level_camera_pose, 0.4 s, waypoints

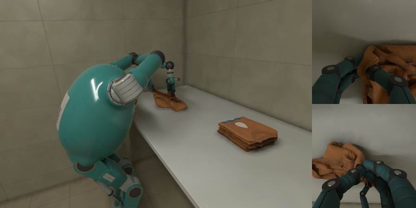R -44 372 1344, 36 93 9, -38 6 92, 0, tips 0 -5 147, 12 7 148, -12 7 148. L 108 449 1426, 5 99 -13, 39 -13 -91, 0, tips 0 7 146, 12 -6 147, -12 -5 147. Base. Camera 490, -2 34 94, 100 5 0
R489593586536593509462506592000t500500500i500500500m500500500 L527612607505599487539487409000t500500500i500500500m500500500 B500500500

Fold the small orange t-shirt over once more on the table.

R491594587534594509461506592000t500528482i500478489m500477488 L527613607505599488539487409000t500472483i500522489m500521489
